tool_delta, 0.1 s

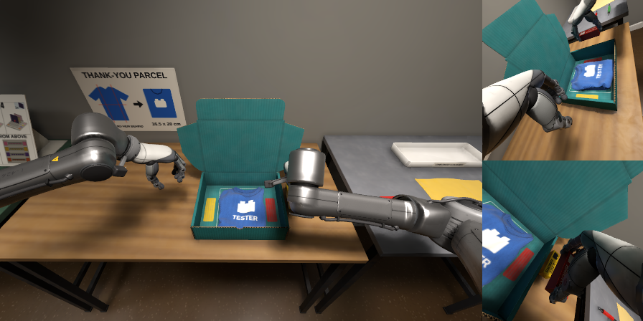R 169 512 427, 21 98 0, 1 0 100, 91, tips 10 -3 134, 25 99 137, 7 110 135, -12 109 131. L -212 454 409, -1 100 0, -77 -1 -64, 37, tips 14 -24 134, 25 -78 135, 7 -78 135, -12 -78 132. Base. Head 0 42. Camera 1445, 0 67 74, 100 0 0

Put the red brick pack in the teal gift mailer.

R525503494500500500485t497509501i500499500m500494501r501497501 L500500500500500500501t500501500i500499501m500500500r500500500
